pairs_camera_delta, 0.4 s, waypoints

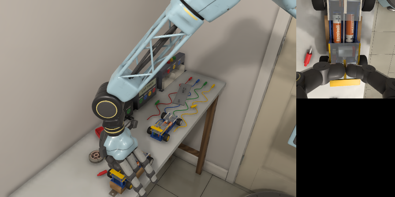R -86 240 808, 6 84 53, 81 27 -52, 0, tips 0 -13 158, 30 107 170, 0 10 160, -30 110 169. Camera 730, 1 -81 -58

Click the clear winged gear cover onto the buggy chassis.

position x=-1 y=+8 z=+5 thumb thumb_x=+0 thumb_y=+2 thumb_z=-1 index index_x=+0 index_y=+0 index_z=+0 middle middle_x=+0 middle_y=-3 middle_z=-1 ring ring_x=+0 ring_y=+5 ring_z=-4
